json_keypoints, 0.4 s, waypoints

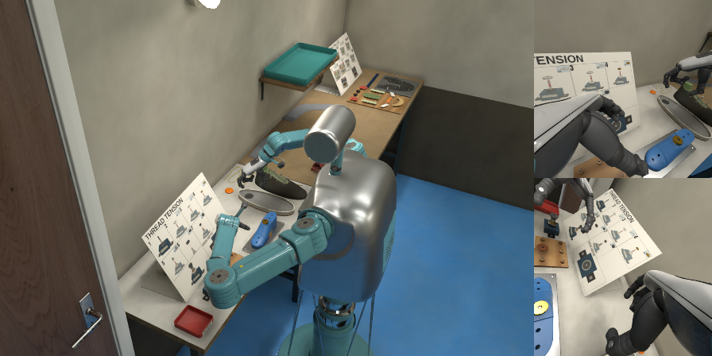R 455 -160 185, 0 0 -100, 82 57 0, 40, tips 15 9 115, 15 85 116, 6 43 74. L 403 80 187, -24 -67 -70, -97 18 16, 85, tips 15 3 125, 21 -96 125, 4 -96 126. Base. Camera -251 1302 1405, 32 -74 -59, -91 -41 2
{"right": {"points": [454.9, -159.6, 305.0, 430.2, -176.9, 185.1, 479.3, -143.2, 185.0], "thumb": [14.7, 9.3, 115.3], "index": [15.4, 84.5, 116.3], "middle": [6.4, 43.1, 73.8]}, "left": {"points": [432.1, 160.7, 271.9, 352.7, 90.0, 195.6, 454.2, 70.9, 179.3], "thumb": [15.4, 3.2, 124.7], "index": [21.4, -96.3, 125.4], "middle": [4.0, -96.3, 125.7]}, "base": [0.0, 0.0, 0.000]}

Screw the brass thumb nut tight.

{"done": true}
